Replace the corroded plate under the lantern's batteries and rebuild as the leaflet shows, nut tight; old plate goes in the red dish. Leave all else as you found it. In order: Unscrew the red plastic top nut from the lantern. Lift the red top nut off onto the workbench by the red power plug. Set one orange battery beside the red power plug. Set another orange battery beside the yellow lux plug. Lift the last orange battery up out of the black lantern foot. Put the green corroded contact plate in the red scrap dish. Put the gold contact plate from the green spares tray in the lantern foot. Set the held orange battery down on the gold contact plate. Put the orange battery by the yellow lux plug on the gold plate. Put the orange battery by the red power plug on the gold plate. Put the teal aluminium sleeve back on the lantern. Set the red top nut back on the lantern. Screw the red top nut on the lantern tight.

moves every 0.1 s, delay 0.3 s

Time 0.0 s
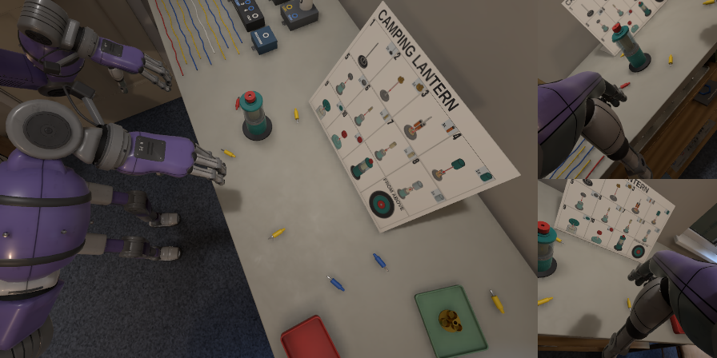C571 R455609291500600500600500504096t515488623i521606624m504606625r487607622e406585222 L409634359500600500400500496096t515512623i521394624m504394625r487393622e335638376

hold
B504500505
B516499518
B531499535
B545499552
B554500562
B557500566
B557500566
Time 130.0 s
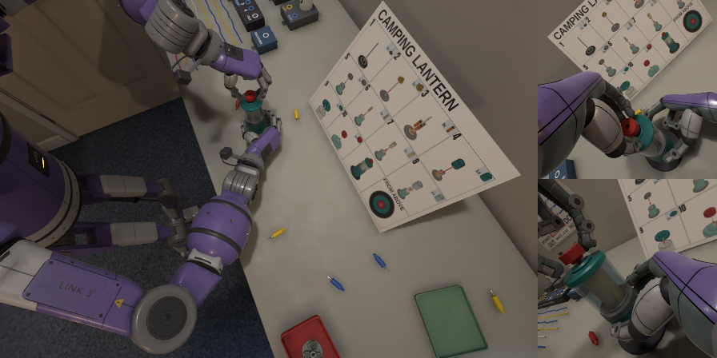C571 R480653343465537586592500538049t515515624i524579625m507579625r490543556e449610228 L479627344499600499402499478031t515476624i524430625m506430626r490460566e408572401

L499502499501439502500e527483448
L499500500501439502500e523474446
Rt500529493i499487498m499486496 L500499500501438501500t500496500i500503500m500504500e518489449
L500498500501439500500t500495500i500504500m500506500e513503453
L499500499500448501500i500504500e509504460
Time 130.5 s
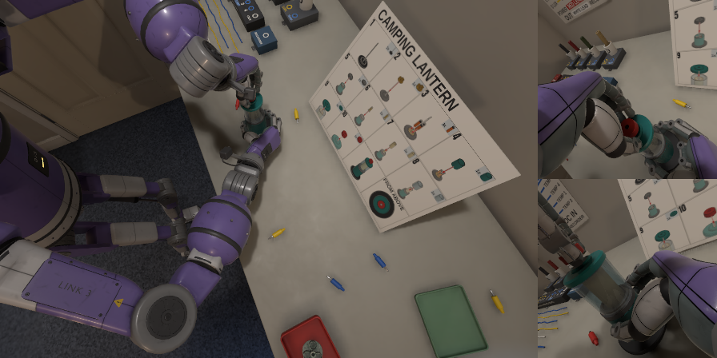C571 R480653343465537586592500538049t515515624i524579625m507579625r490543556e449610228 L480627344500600499477499403031t515476624i524430625m506430626r490460566e423570379

L499497500500470500500t499496500i500504500m500504500
L500498500500499500500t500496499i500501500m500503499
L500499501500528500500t501485495i499506498m500508496r500500498e496495520
L500500501500549500500t502477492i498510497m500511495r500500497e492497536
L500499501500558500500t502478492
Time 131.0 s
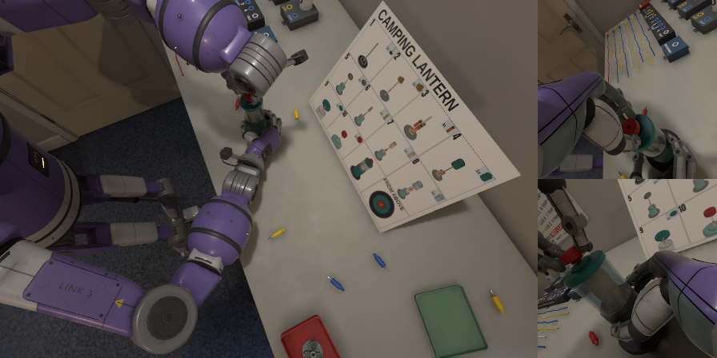C571 R480653343464537586592500538049t515515624i524579625m506579625r490543556e449610228 L479626344500600500555500417022t515472625i524435625m506435626r490460566e429568358

L500499501500561500500t501478492i499511497m500512495r500500497
L501499501500562500500i499510497m499511496r500500497
L501499501500561500500t500480493e476485546
L500499500500560500500t500481494i499508498m500509497r500500497
L500499500500560500500t500483495i499507498m500508497e469494545
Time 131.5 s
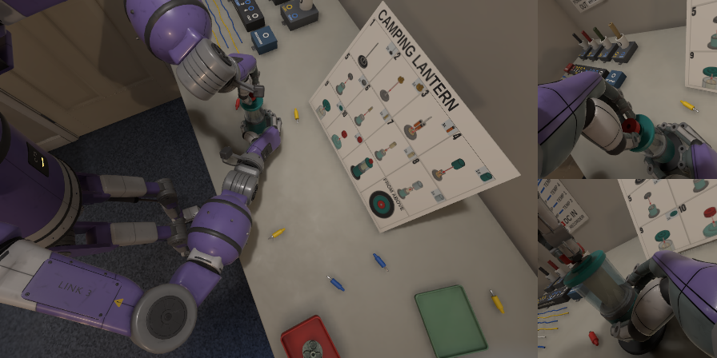C571 R480653343465537586592500538049t515515624i524579625m506579625r490543556e449610228 L479626344500600500467500406018t516469624i524436625m506437625r490460562e425564374

L500499500499562500500t499485495i499506498m501507497r500499497
L501499500499559500500t499487496i499505498m500506497e470500534
L501499500499551500500t499489497r500499498
L501499500499544500500i499505499r500499498
L501499500499540500500t499487496m500507497
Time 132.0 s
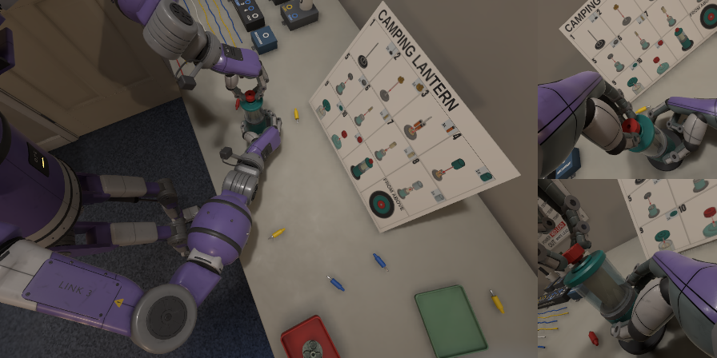C571 R480653343465537586592500538049t515515624i524579625m506579625r490543556e449610228 L479626344499600501401500487018t516469624i524436625m506437625r490459558e411560397

L501499500499539500500t499486496i499506499r500499499
L501499500499538500500
L501499499499539500500t500487496i499505498e505535498
L501499499500543500500e511546490
L500499500500548500500t500489497i499504499m500505498
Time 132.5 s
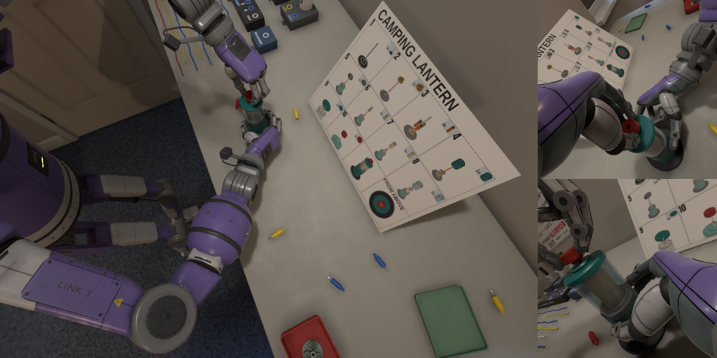C571 R480653343465537586592500538049t515515624i524579625m506579625r490543556e449610228 L479626344500600501421499561019t515470624i524436625m506437625r490458556e404563405

L500499500499537500500t500495499i500502500m500502499
L500499499499518500500t499500500i500500501m500499500
Lt499501500i500499500m500499500
L499500500501501500500t499501500i500498500m500498500
Lt500501500i500497500m500497500
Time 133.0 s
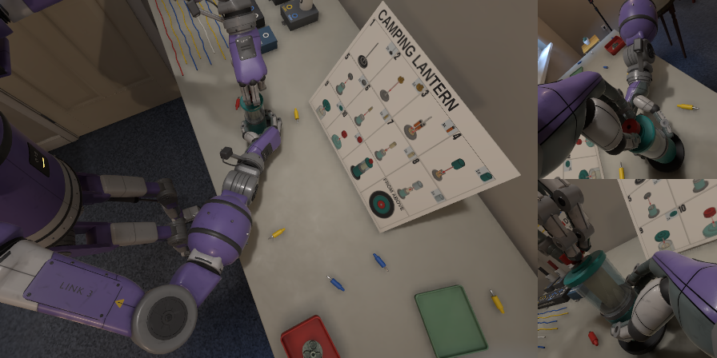C571 R480653343465537586592500538049t515515624i524579625m506579625r490543556e449610228 L480626344500600499478501598020t516471624i524436625m506437625r490457556e410578399

Lt500503500i500496500m500496500
Lt500504500
L500500500500488501500
L500501500501469501500t500501500i500499500m500498500r500502504
L500500501500457500500r500501505
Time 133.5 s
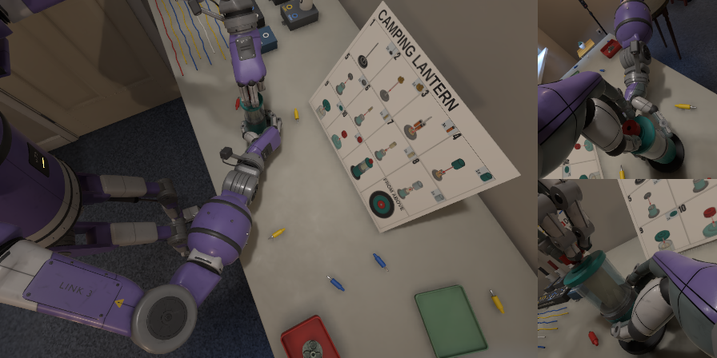C571 R480653343465537586592500538049t515515624i524579625m506579625r490543556e449610228 L479626344500600500480500598027t516474625i524432625m506433625r490457556e411579398

L500500500500455499500r500501505
L500500500500457499500r500501506
L500500499499458500500r500501505
L500500500499457500500r500501504
L500500500500455500500
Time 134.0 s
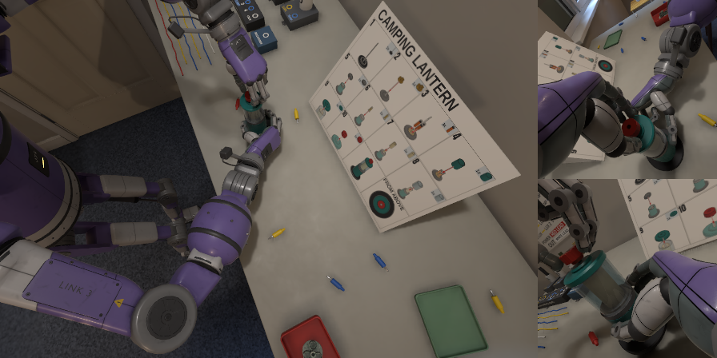C571 R480653343465537586592500538049t515515624i524579625m506579625r490543556e449610228 L479626344500600501427499568031t515476625i524431625m506430625r490459561e404575405

L501499500500452500500r500500501
L501500500500446500500
Rt500530493i499486498m500485496 L501500500501441500500
L501500500501438500500e534503457
L500500500501438500500e532501453
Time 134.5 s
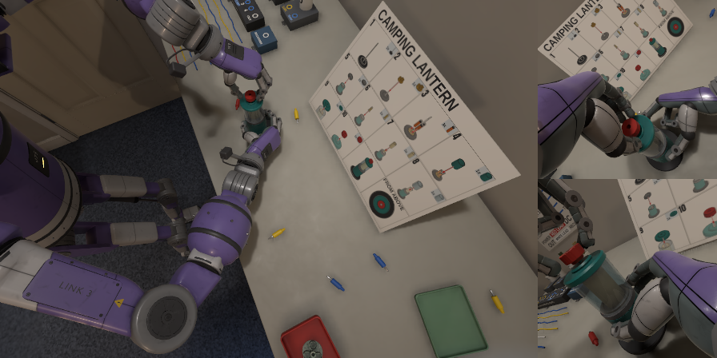C571 R480653343465537586592500538049t515515624i524579625m506579625r490543556e449610228 L479626344499600499400499493031t515476625i524431625m506430625r490460566e406571403

L499501499501439501500e530488450
L499501499501439502500e526474447
L500499500501440501500e521481448
R499502500 L500498500501439500500t500494500i500505500m500505500
L499501500501440501500e512506454
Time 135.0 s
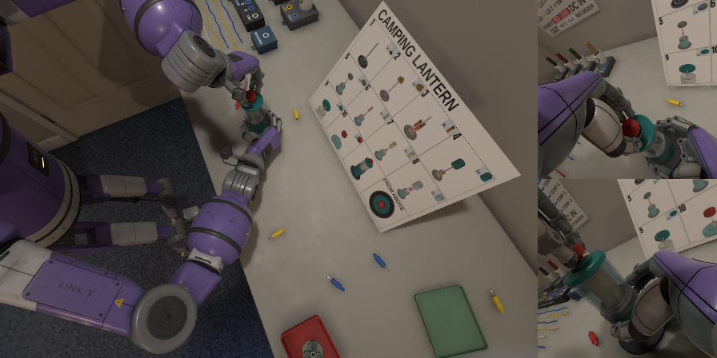C571 R480653343465537586592500538049t515515624i524579625m507579625r490543556e449610228 L480627344500600499462499408031t515476625i524431625m506430625r490460566e422571382

L499500499500452501500i500505500m500505500e508499462
L500498499t500497499i500501500m500501500
L500499501500509500500t501489496i499504498m500503498r500500498
L499501501500536501500t502482494i499508497m500507497r500500497e495498526
L500500501500553500500t502481494i499509497m500508497
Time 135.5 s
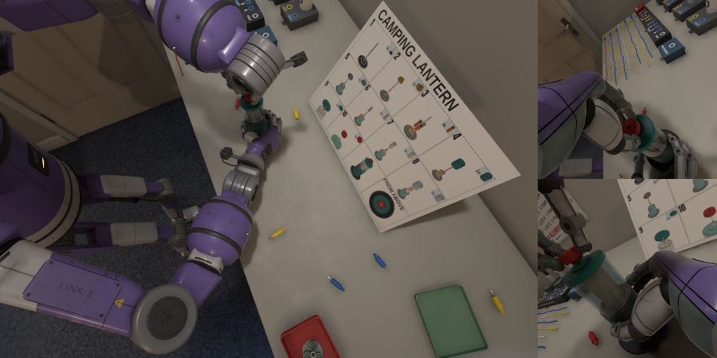C571 R480653343465537586592500538049t515515624i524579625m507579625r490543556e449610228 L480626344500600500555500417022t515472625i524435626m506435625r490460566e429567358

L500499501500560500500t502477492i499512497m500510496r500500497
L500499501500561500500t502475491i498512496r500500497
L500499501500560500500i498512496m499511496
L501499501499560500500t502476491m499510496r500500497
L501500501499561500500t502478493i499510497m500509497e470492548
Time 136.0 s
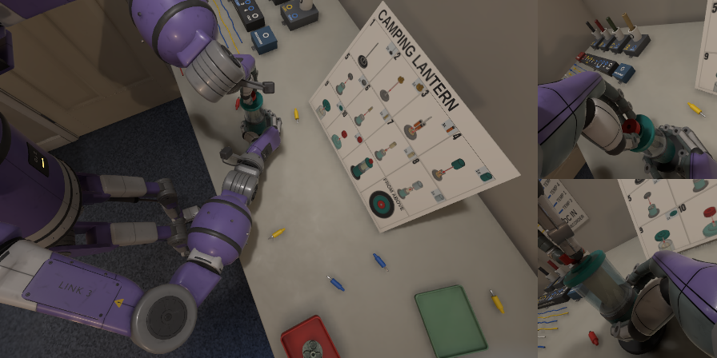C571 R480653343465537586592500538049t515515624i524579625m507579625r490543556e449610228 L479626344500600500481500402018t516470624i524437625m506437624r490460562e426564371

L500500501499560500500t501480493i499509497m500507497r500499497
L500500500500562500500t501482495i499508498m500506498e468497539
L500500500499558500500t501484495i498507498m500505498r500499498
L500499500499550499500t501486496i499506498r500499499
L501500500499542500500t501488496m500505498r500499499
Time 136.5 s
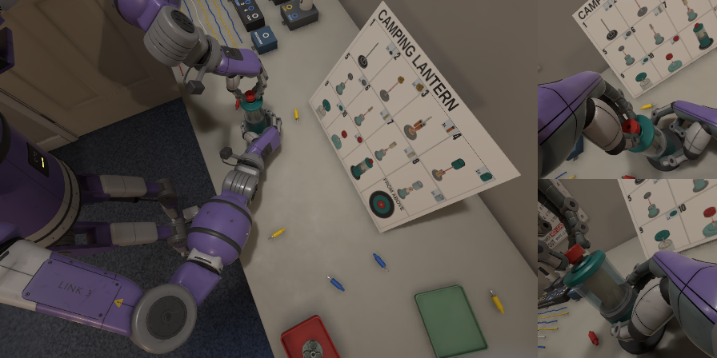C571 R480653343465537586592500538049t515515624i524579625m507579625r490543556e449610228 L479626344499600500404499471018t515470624i524437625m506437625r490459558e413560394

L501500500499539500500t501489497i499506498r500499499
L501499500499538500500r500499499
L501499500499537499500t502486496i499507498m500506498e502523501
L501499499499538499500t502484495e506538497
L501499500500543500500i499508498m500506498e512544488
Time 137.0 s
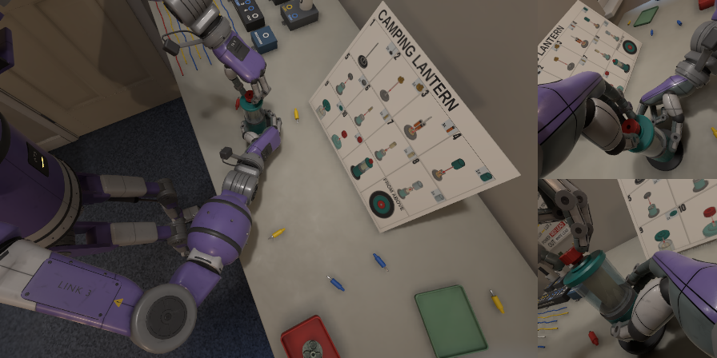C571 R480653343465537586592500538049t515515624i524579625m507579625r490543556e449610228 L479626344499600501415499553019t515470624i524437625m506436625r490458556e404561404

L500500500500546500500t501487496i499506498m500505498
L500500499499533500500t500495499i499502499m500502499
L500500499500516500500t500501500i500499500m500499500
Rt501529493m499486497 Lt500501500
Lt500501500i500498500m500498500
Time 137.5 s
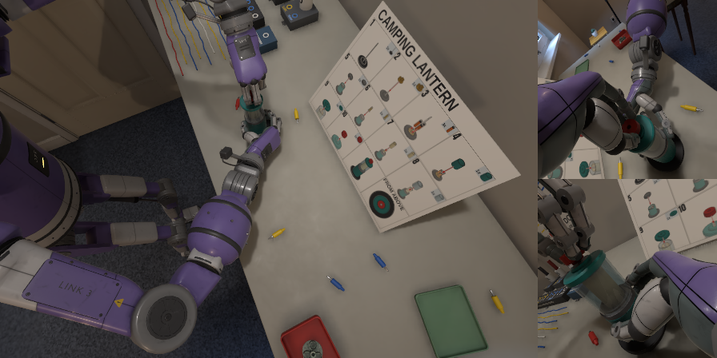C571 R480653343465537586592500538049t515515624i524579625m507579625r490543556e449610228 L480626344500600500473500596019t515470624i524437625m506437625r490457556e408578400

Lt500502500i500497500m500497500
Lt500503500i500496500m500496500
L500500500500499500500t500503500i500498500
L500500500500484500500i500499500r500501502
L500501501501465501500i500499500m500499500r500501505
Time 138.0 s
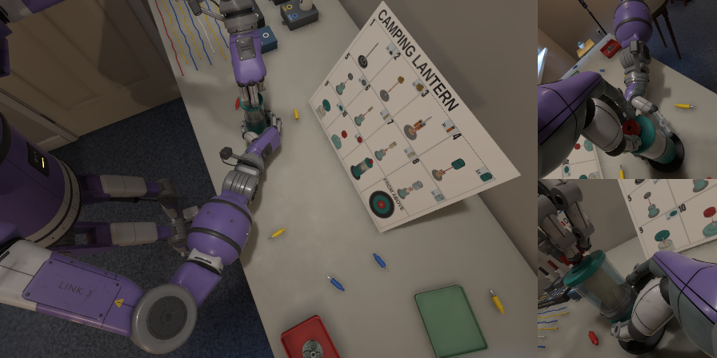C571 R480653343465537586592500538049t516515624i524579625m507579625r490543556e449610228 L479626344500600500480500598025t515473624i524434625m506434625r490457556e411579398

L500500501500455500500r500501505
L500500500499455499500m500499500r500501505e484481516
L500499499499457499500i500499500r500501505
L500499499500457500500r500501505e497490503
L500501499500457500500
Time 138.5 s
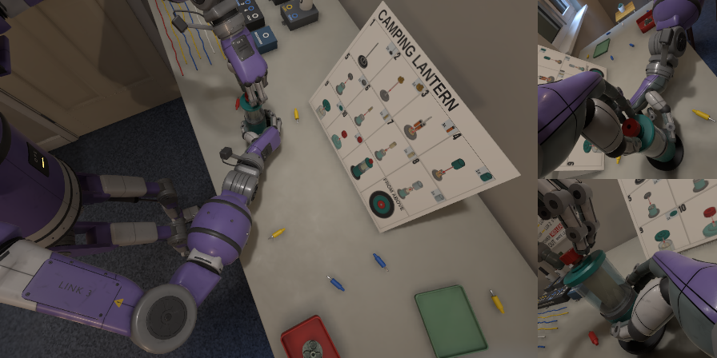C571 R480653343465537586592500538049t516515624i524579625m507579625r490543556e449610228 L480626344500600501436499577030t515476624i524431625m506431625r490458560e405576404

L501500500500455500500
L501499500500449500500
L501500500500443500500e526500474
L501500500500440500500
L501500500501438500500e533503457
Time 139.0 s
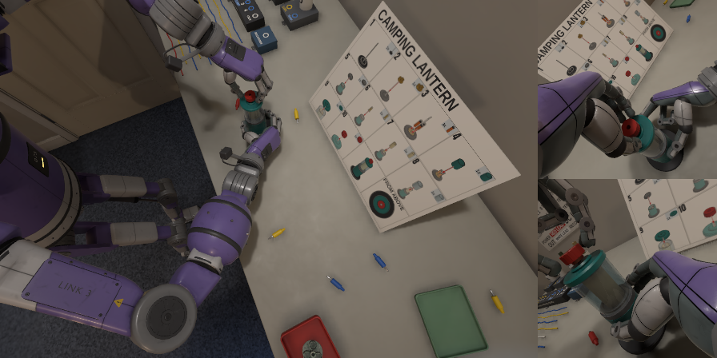C571 R480653343465537586592500538049t516515624i524579625m507579625r490543556e449610228 L479626344499600500400499508031t515476624i524431625m506430625r490459566e405571404

L500500500501439500500e531503453
L499501500501440501500e529491450
L499501500501438502500e526476446
L500499500501439501500t500499500e520481448
L500498500501439500500t500495500i500504500m500504500
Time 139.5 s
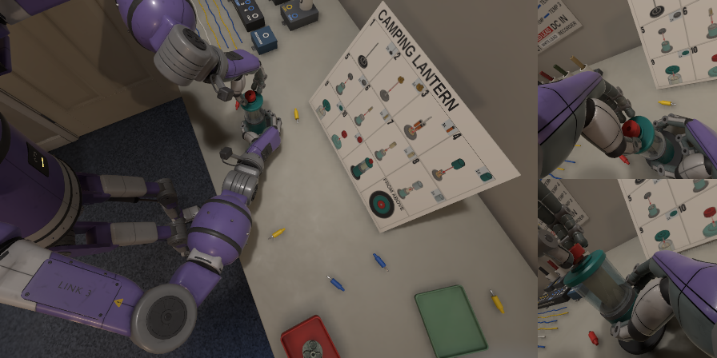C571 R480653343465537586592500538049t516515624i524579625m507579625r490543556e449610228 L480627344501600499447499415031t515476624i524431625m506430625r490459566e419572386

L499500500500440501500e512504454
L499500499500458501500t500495500m500504500e507498466
L500498499t500501500i500504500m500504500
L499500501500514500500t500495499i499501500m500501500e499498511
L500501501500540501500t502482494i499507498m500507497r500500498e494499530
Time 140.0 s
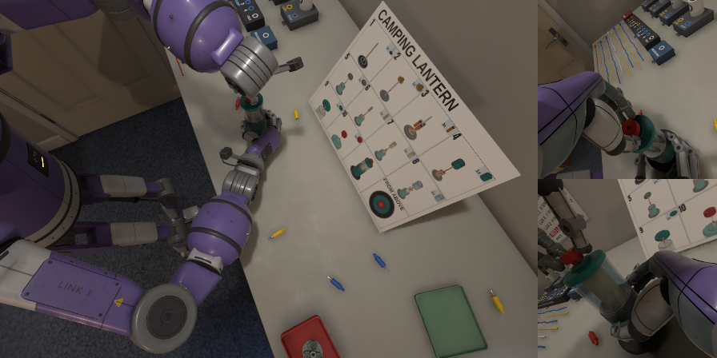C571 R480653343465537586592500538049t516515624i524579625m507579625r490543556e449610228 L480627344500600500550500413024t515473625i524434625m506434625r490459566e429568361

L500500500500555500500t503470488i498511496m500511494r500500497
L500499500500561500500t502473489i498511496
L500499501500561500500t502474490i498512496m499512495r500500497
L501499501500561500500t501476491r500500497e478486546
L500499501499561500500t501477492m499511496
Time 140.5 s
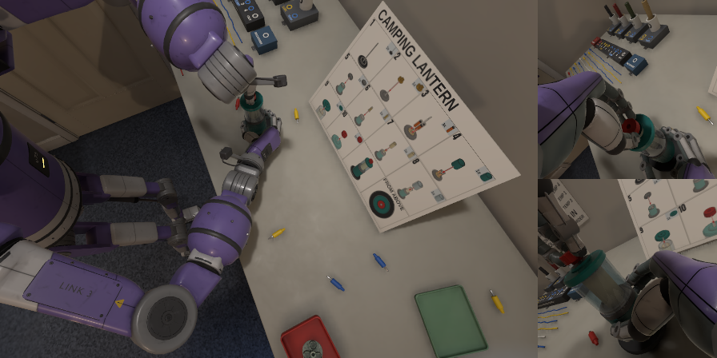C571 R480653343465537586592500538049t516515624i524579625m507579625r490543556e449610228 L479627344500600500500500400018t516468623i524436625m506436624r490459564e427566367

L500499501499562500500t501478492i499510497m500510496r500500497e470490546
L500499501500561500500t500480493i499509497m501508497
L500499500500561500500t500482494i499508498r500499497
L501499500499556500500t500483495m500507498e473502530
L501499500498548500500t500484495i499507498r500499498
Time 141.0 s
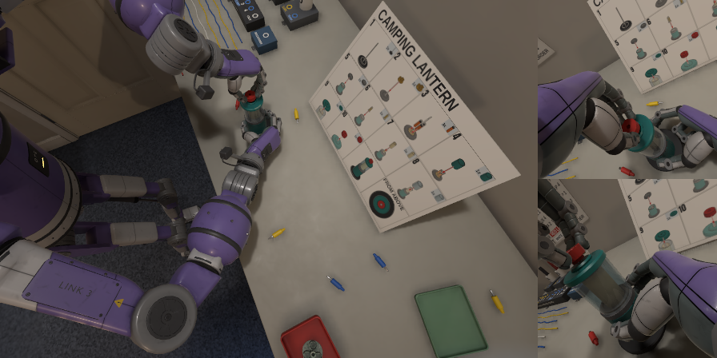C571 R480653343465538586592500538049t516515624i524579625m507579625r490543556e449610228 L479627344499600500411500455017t516469624i523436625m505437624r490459560e416560391

L501500500499543500500t500485495m500506497r500499498
L501500500499540499500t500486495i499506498m500506497
L501499500499537499500t500486496m500505498r500499499
L501499500499537499500t500485495m500506498e502526501
L501499499500539500500t500481494i499508498m500507497e507541495
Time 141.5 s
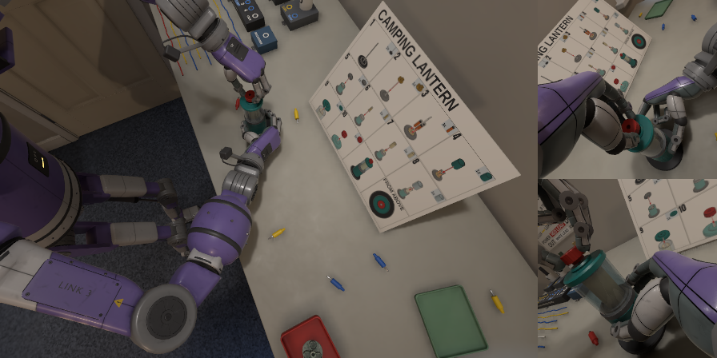C571 R480653343465538586592500538049t516515624i524579625m507579625r490543556e449610228 L479627344499600501410499543018t516469624i523436625m506437624r490458556e404561404

L501499500500545500500m500508497e515544485
L500499500500545500500t500486496i499506498m500506498
L500500499499530500500t500496499i500502499m500502499
L500500499500512500500t500501500i500499500m500499500
Lt500502500i500498500m500498500
